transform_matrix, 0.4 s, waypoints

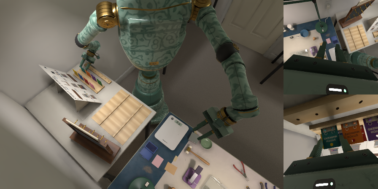R -134 -541 61, 56 -59 -58, 73 69 0, 55. L 643 98 482, 14 -57 -81, -97 -23 0, 30. Base. Camera 817 -158 1156, -50 6 -87, 12 99 0
right matrix: -0.401 0.726 0.559 -0.134 0.424 0.688 -0.589 -0.541 -0.812 0.001 -0.584 0.061; gripper: 0.055
left matrix: 0.186 -0.973 0.136 0.643 -0.787 -0.230 -0.572 0.098 0.588 0.000 -0.809 0.482; gripper: 0.030
base: 0.000 0.000 0.000

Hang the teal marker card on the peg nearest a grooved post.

right matrix: -0.403 0.725 0.558 -0.133 0.425 0.688 -0.588 -0.542 -0.811 0.001 -0.585 0.095; gripper: 0.053
left matrix: 0.186 -0.973 0.135 0.643 -0.787 -0.230 -0.572 0.098 0.588 0.000 -0.809 0.483
